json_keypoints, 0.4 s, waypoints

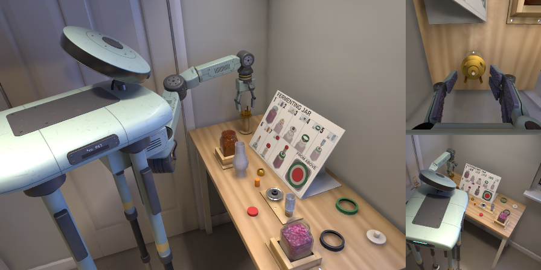R 813 114 154, 0 0 -100, -92 39 0, 67. Base. Camera -134 -778 772, 51 69 -51, 77 -63 -9
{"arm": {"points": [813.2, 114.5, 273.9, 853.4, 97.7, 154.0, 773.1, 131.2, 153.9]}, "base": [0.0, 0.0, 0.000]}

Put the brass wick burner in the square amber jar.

{"arm": {"points": [813.1, 113.5, 246.5, 852.8, 97.4, 126.5, 773.5, 130.5, 126.6]}, "base": [-0.1, 0.1, 0.000]}
